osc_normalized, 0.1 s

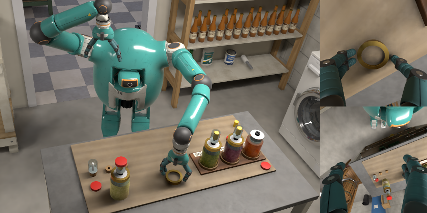R 283 -115 397, 0 0 -100, 0 100 0, 126, tips 0 -75 146, 12 74 147, -12 74 147. L 633 231 38, 0 0 -100, 39 92 0, 78, tips 0 48 145, 12 -47 146, -12 -48 146. Base. Camera 1677 14 1259, -77 8 -63, 3 99 10

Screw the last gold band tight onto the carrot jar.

[0.000, 0.000, 0.000, 0.000, 0.000, 0.000, -1.00, 0.000, 0.000, 0.000, 0.000, 0.000, 0.000, 0.000, 0.000, 0.000, 0.000, -0.002, -0.012, 0.000, 0.000, 0.000, -0.15, 0.000, 0.000, 0.000, 0.000, 0.009, 0.000, 0.000, 0.007, 0.000, 0.000, 0.000, 0.000]
